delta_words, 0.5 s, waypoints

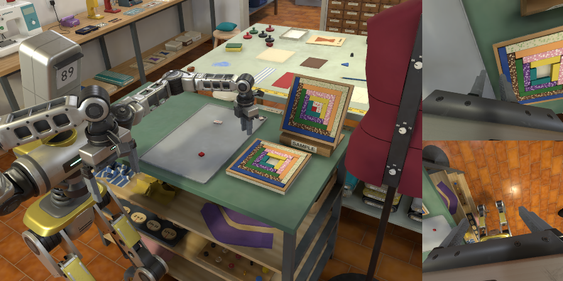R -267 558 678, 0 100 0, -57 0 -82, 110. L 78 834 1292, 0 100 0, 47 0 -88, 29. Base. Camera 927, -4 56 83, 100 8 0

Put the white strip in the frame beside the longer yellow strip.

R right 0 L left 80 down 5 away 138 cw 35 B500500500
